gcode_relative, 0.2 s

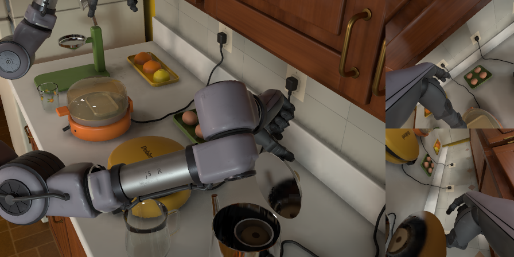R 695 -513 1235, 65 -22 -73, 42 90 10, 31, tips 14 15 124, 23 78 126, 5 44 74, -11 40 66, -27 38 59. L 608 135 1291, 0 0 -100, -100 0 0, 96, tips 15 12 123, 26 -105 124, 5 -106 125, -16 -106 122, -40 -102 103. Base. Camera 240 -1052 1711, 38 75 -54, 89 -45 0

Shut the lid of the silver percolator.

T1 G91 G1 X-26.7 Y-3.2 Z-0.8 A0.9 B1.5 C0.0 S31.8
